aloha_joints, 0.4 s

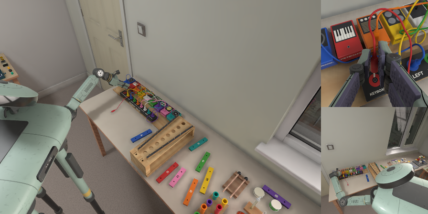R joints -24 65 53 73 103 73 31, 922 -210 105, 32 -67 -67, -91 -43 0, 11. Torso joints 573. Base. Camera -330 -585 1108, 71 6 -70, 8 -100 -1
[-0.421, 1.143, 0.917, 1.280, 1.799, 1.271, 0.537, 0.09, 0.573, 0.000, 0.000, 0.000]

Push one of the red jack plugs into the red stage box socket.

[-0.420, 1.105, 0.910, 1.284, 1.824, 1.264, 0.556, 0.06, 0.573, 0.000, 0.000, 0.000]
